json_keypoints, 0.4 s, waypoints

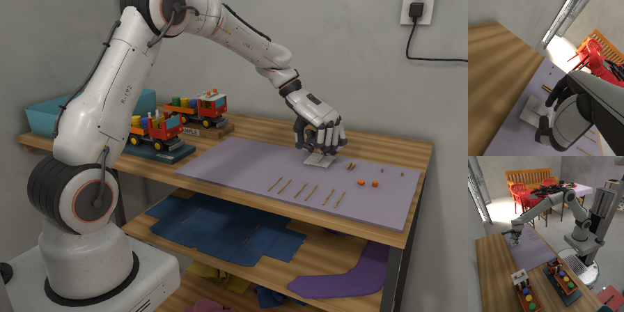R 684 -199 33, 0 0 -100, 2 -100 0, 12, tips 24 43 155, 25 90 157, 9 62 105, -14 57 93, -30 56 85. Base. Camera -258 -545 465, 76 51 -40, 55 -84 -3
{"arm": {"points": [683.2, -199.3, 153.3, 683.3, -182.8, 33.4, 684.0, -215.1, 33.3], "thumb": [24.5, 42.6, 154.7], "index": [24.6, 90.4, 156.8], "middle": [9.0, 62.1, 104.9], "ring": [-14.0, 56.9, 93.4], "little": [-30.0, 55.6, 84.9]}, "base": [0.0, 0.0, 0.000]}

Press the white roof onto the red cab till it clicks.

{"arm": {"points": [689.7, -201.8, 133.7, 689.6, -185.3, 13.8, 690.3, -217.4, 13.7], "thumb": [24.0, 41.7, 155.0], "index": [24.5, 90.2, 156.7], "middle": [8.7, 62.4, 104.9], "ring": [-14.1, 56.9, 93.5], "little": [-30.4, 55.6, 85.1]}, "base": [0.0, -0.2, 0.000]}
